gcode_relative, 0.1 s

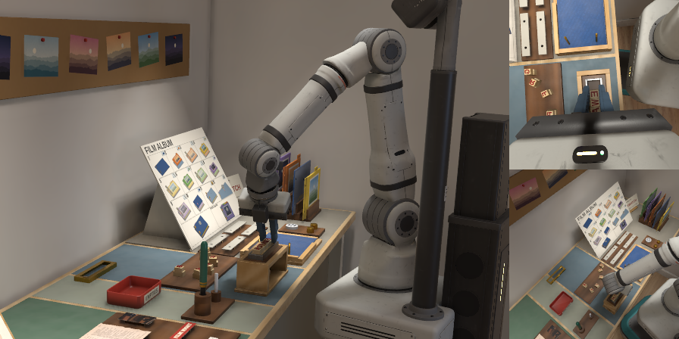R 287 198 103, 10 -43 -90, -98 -22 0, 17. Camera -505 1648 581, 49 -85 -19, -86 -51 4

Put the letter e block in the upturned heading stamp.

G91 G1 X0.0 Y0.0 Z0.0 A0.0 B0.0 C0.0 S26.7
